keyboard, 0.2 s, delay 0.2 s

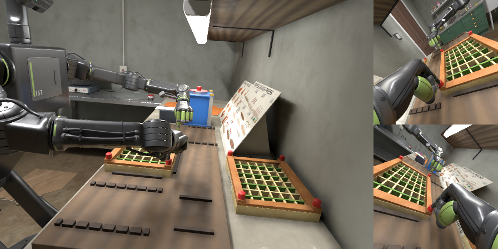R -36 302 652, 5 90 43, 24 -43 87, 0, tips 21 44 80, 17 48 125, 6 44 74, -10 41 66, -22 39 60. L -14 302 946, -2 90 -43, -11 43 90, 0, tips 21 -44 81, 17 -48 125, 6 -44 75, -10 -40 66, -22 -38 60. Base. Camera 1232, 2 28 96, 100 -7 0

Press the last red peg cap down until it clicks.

R> f2 L> f3
